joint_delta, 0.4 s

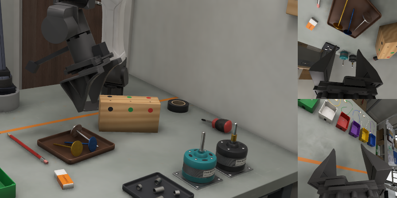R joints -37 -63 160 37 60 105, 284 -316 126, 81 2 -59, 47 -63 62, 75. L joints 42 6 99 72 117 82, 314 123 117, 34 31 -89, -66 75 1, 60. Camera 1277 -251 514, -82 45 -34, 45 89 9

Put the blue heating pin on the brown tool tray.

done
